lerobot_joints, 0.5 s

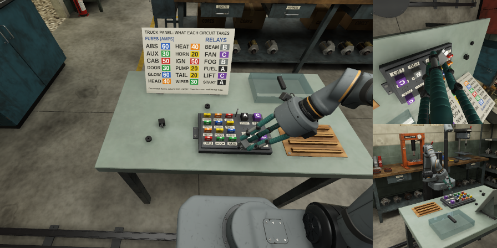R joints 89 -83 3 122 16 72 96, 331 -36 122, 3 51 -86, -62 68 39, 32. Torso joints 621. Base. Head 2 54. Camera 13 171 646, 59 2 -81, 3 -100 0
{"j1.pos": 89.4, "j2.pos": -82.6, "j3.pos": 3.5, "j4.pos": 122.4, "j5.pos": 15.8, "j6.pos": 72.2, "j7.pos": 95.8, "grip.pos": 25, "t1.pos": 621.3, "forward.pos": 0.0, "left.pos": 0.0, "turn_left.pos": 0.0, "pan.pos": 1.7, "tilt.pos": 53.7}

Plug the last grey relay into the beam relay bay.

{"j1.pos": 91.3, "j2.pos": -72.8, "j3.pos": 17.5, "j4.pos": 110.6, "j5.pos": 19.0, "j6.pos": 88.1, "j7.pos": 28.5, "grip.pos": 18, "t1.pos": 621.3, "forward.pos": 0.0, "left.pos": -0.1, "turn_left.pos": 0.0, "pan.pos": 1.6, "tilt.pos": 53.7}
